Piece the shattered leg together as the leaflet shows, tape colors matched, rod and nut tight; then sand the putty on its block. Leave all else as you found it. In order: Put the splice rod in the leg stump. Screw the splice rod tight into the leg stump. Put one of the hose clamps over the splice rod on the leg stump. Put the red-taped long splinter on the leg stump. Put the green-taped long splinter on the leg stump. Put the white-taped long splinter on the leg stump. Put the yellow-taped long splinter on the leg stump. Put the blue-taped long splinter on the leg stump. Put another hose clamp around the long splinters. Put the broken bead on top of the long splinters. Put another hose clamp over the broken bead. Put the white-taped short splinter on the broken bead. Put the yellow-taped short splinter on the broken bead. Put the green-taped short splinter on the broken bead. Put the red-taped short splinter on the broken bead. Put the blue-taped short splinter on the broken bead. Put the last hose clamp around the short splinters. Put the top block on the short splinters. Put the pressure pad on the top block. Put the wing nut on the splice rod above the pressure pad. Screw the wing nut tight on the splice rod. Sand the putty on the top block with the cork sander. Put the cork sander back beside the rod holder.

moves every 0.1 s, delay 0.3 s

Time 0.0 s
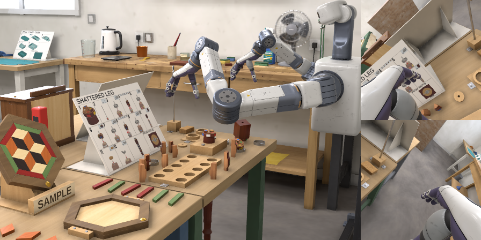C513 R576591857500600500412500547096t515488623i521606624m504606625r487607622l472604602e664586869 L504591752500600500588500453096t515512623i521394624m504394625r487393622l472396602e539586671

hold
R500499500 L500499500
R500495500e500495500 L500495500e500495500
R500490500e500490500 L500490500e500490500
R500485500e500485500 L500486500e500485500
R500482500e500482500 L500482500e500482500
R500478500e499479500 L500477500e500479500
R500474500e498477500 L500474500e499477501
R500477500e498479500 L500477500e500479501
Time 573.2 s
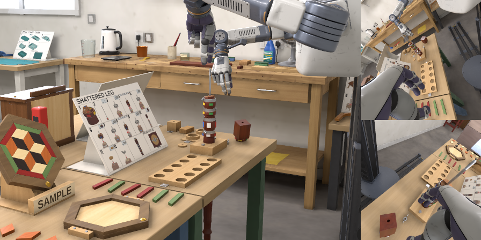C513 R553591785523597509480514403071t515504624i524589625m506590625r490540566l479539560e623526801 L518537591500600500484500401031t513476624i521426625m504433625r490458557l478459551e575511526

R521531494502475506500
R517526496502479506500
R513524497501483505500
R508521500500491503500
R504519501500497501500
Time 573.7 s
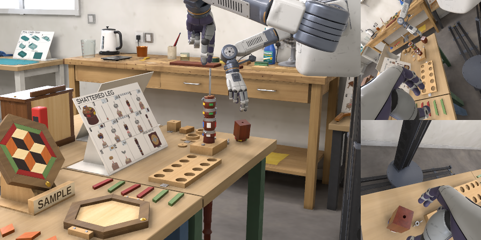C513 R566610782501597523530522407071t515504624i524589625m506590625r490540566l479539560e626523802 L518537591500600500484500401031t513476624i521426625m504433625r490458557l478459551e575511526

R501513503500499500500
R500508502
hold
R500501500
hold
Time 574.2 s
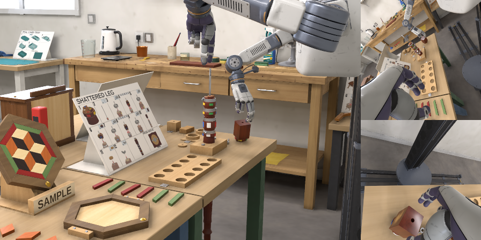C513 R569619782495597523541524412071t515504624i524589625m506590625r490540566l479539560e627527801 L518537591500600500483500401031t513476624i521426625m504433625r490458557l478459551e575511526

hold
R500506501500502500500t500502500i500499500m500499500
R500511502500503500500t500507500i500497500m500497500r500500499l500501499
R500512502500503500500t500503500i500498500m500498500r500500499
R500510502500502500500t500508500i500495500m500495500r500500498l500500498
R500508502t500498500i500501500m500499500r500500501l500500501
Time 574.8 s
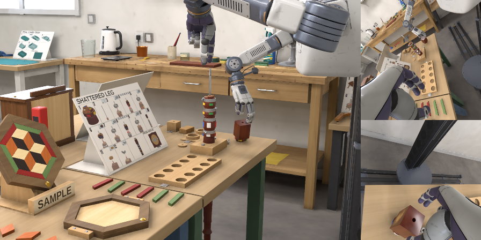C513 R569620783495597523540523411070t515504624i524589625m506590625r490540566l479539560e627528801 L518537591500600500483500401031t513476624i521426625m504433625r490458557l478459551e575511526

R500508501i500501500m500501500r500500501e498504499
R499508502
R499507502t500498500
R500508502
R500508502
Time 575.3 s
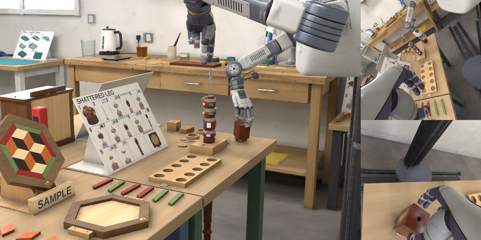C513 R569626783496597523537523410063t515508625i524587625m506586625r490540566l478539560e627532800 L518537591500600500483500401031t513476624i521426625m504433625r490458557l478459551e575511526

R499508501
R499507502
R500507502
R500506501
R500504500
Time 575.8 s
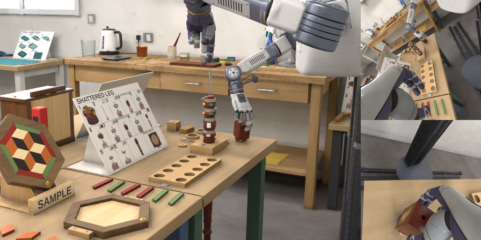C513 R568630784496597523537523410066t515507624i524587625m506588625r490540566l478539560e626536798 L518537591500600500483500401031t513476624i521426625m504433625r490458557l478459551e575511526

hold
hold
hold
Rt500505500i500495500m500495500
hold
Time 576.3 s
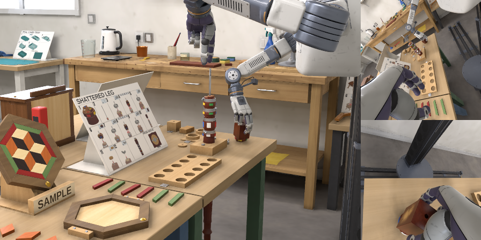C513 R568632785496597523537523410066t515507624i524587625m506588625r490540566l478539560e626538798 L518537591500600500483500401031t513476624i521426625m504433625r490458557l478459551e575511526

Ri500495500m500495500
Rt500504500i500495500m500495500
Rt500504500i500495500m500495500
Rt500504500i500495500m500495500
Rt500504500i500495500m500495500
Rt500501500i500499500m500499500
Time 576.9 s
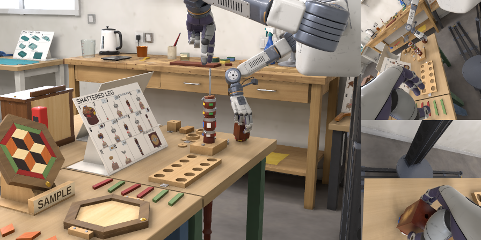C513 R568632785496597523537523410053t515512625i524580625m506580625r490540566l478539560e626538798 L518537591500600500483500401031t513476624i521426625m504433625r490458557l478459551e575511526

Rt500510499i500497500m500497499r500500499l501500499
Rt501519497i499493499m500493498r500500497l501500497
Rt501524495i499489498m500489497
Ri499488498r500500497l501500497
Rt502523496i499486498m500487497r500500497l500500498
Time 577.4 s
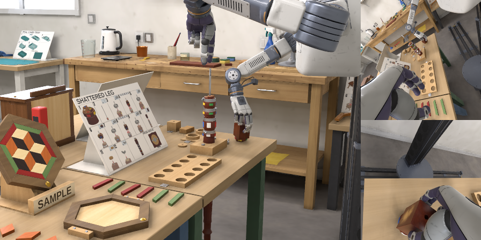C513 R568632785496597523537523410048t515515625i524578626m506578625r490540565l479539559e626538798 L518537591500600500483500401031t513476624i521426625m504433625r490458557l478459551e575511526

Rl500500498
Rm499487497r500500497l500500498
hold
Rt502525495i499488498r500501497l500501498
R500499501
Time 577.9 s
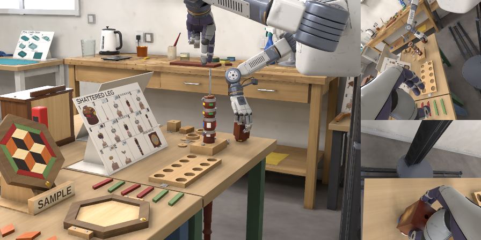C513 R568632785496597523537523410047t515515624i524577626m507577625r490540561l479540555e626538798 L518537591500600500483500401031t513476624i521426625m504433625r490458557l478459551e575511526

R500492500499502500500l500501498
R499485500499503500500r500501498l500501498
R498479499499504500500
R497474497499505500500
R495465495498507500500r499502499
